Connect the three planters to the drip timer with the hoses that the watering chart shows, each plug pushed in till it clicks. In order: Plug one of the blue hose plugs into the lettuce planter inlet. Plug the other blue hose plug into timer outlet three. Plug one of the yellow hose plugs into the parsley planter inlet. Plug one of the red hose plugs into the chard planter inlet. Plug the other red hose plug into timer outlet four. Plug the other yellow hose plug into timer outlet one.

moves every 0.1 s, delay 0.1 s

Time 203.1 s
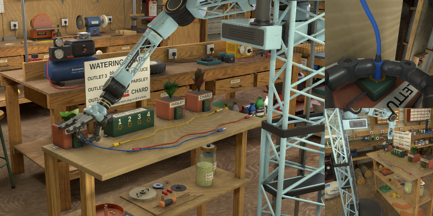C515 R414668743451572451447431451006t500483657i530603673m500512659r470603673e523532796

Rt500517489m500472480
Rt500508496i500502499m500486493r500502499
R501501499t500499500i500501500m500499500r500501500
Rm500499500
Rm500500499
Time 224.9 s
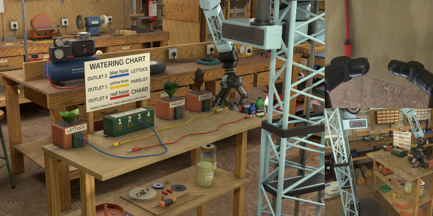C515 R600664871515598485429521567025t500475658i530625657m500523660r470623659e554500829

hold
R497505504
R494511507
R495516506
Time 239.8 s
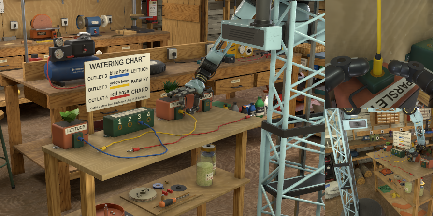C515 R535662852453575454443434451025t500474658i530624657m500523659r470624657e622514850

R534482504504516495500i500501500
R534486502504518494500
R532489502504519493500
R531491501504518493500
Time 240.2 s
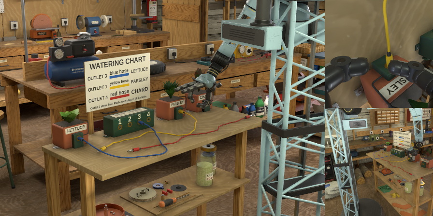C515 R548657854450582471427443463025t500474658i530625656m500523659r470625657e635500849

R530493501504518493500
R531495501503519493500
R529496501503519492500
R529497502502519492500
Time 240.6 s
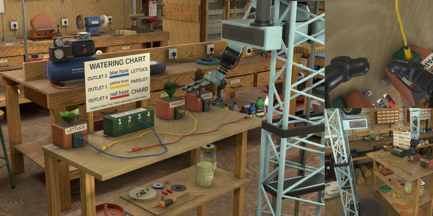C515 R560654854454588488414452482025t500474658i530625657m500523659r470625657e641490847

R528498501501518492500
R528498502501518492500
R527498502501519491500
R527499502500519491500
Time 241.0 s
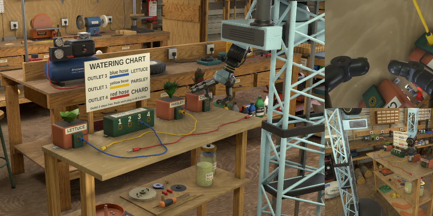C515 R572654855462593500408462505025t500474658i530625657m500523659r470625657e642483846

R526500501499518492500
R527501502499518492500
R527501502499518492500
R527501502498517492500
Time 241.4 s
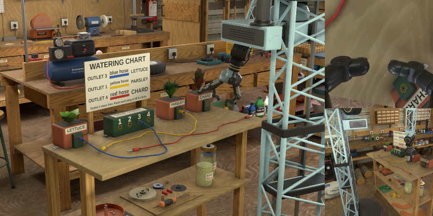C515 R582654856472596506408471527025t500474658i530625657m500523659r470625657e639479845

R526502502498517492500e481490499
R527503502497517492500e480493500
R528505503497516492500e479494500
R528507504497515493500e478497500
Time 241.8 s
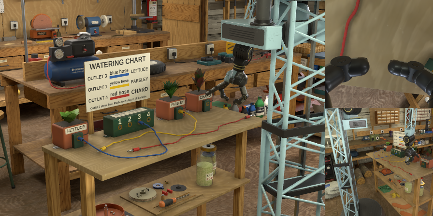C515 R595655857485599508416483552025t500474658i530625657m500523659r470625657e632475845

R530510503496515494500
R531513503496514495500
R532518504497512495500
R528519503498509496500
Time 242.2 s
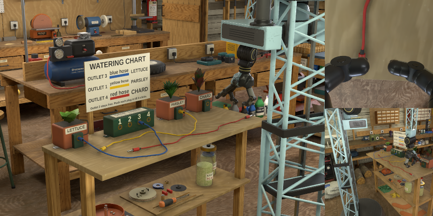C515 R607661858493600505427492568025t500474658i530625657m500523659r470625657e627477846

R522515502498506497500
R513508501
R505504500
hold
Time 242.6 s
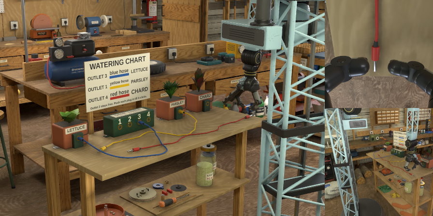C515 R614665859496600504431495572025t500474658i530625657m500523659r470625657e626481847

hold
hold
R500508499
R500517499
R500523500
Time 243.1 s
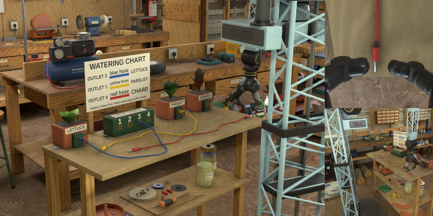C515 R614667858496600504431495572025t500474658i530625657m500523659r470625657e626484847

R500523501
R500520500
R500516499
R500509500
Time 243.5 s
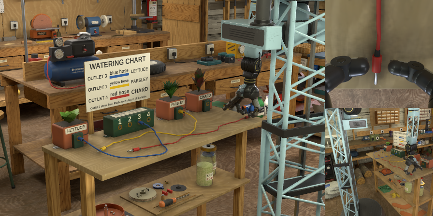C515 R614676859496600503431495572025t500474658i530625657m500523659r470625657e627492849

hold
hold
Rt500501500m500499501
Rt500505500m500496501
Rm500495500
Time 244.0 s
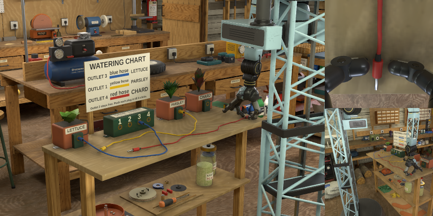C515 R614677859496600504431495572024t500475658i530625657m500522660r470625657e627493849

Rm500495500
Rt500503500m500495500
Rt500503500m500495500
Rt500503500m500495500
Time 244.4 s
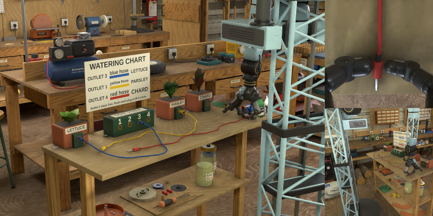C515 R614677859496600504431495572013t500480658i530625657m500516660r470625657e628493849

Rt500501500m500499500
Rt500506496i500498502m500488493r500497503
Rt500514491i500495505m500476484r500493506
R500499500t500519487i500491507m500469476r500493506
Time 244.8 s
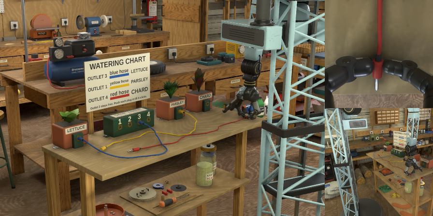C515 R614677859496600504431495572008t500482657i530624658m500513659r470624658e628493849

R500495500i500492507m500471478r500492506
R500489500t500520488i500492506m500470478r500492506
R499483501501498501500i500492506r500492506
R497478502502495502500i500492505m500469478r500492505
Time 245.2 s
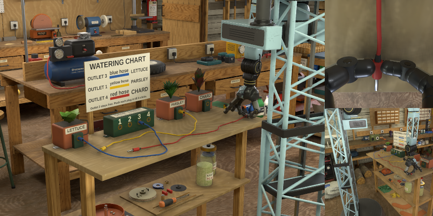C515 R614675859496600504431495572006t500483656i530614666m500512659r470613666e628490848

R494474503503490503500i500492505r500492505
R492473503504486504500i500493504r500492505
R490477504504484506500i500493504m500469477r500492505
R491483504504483507500
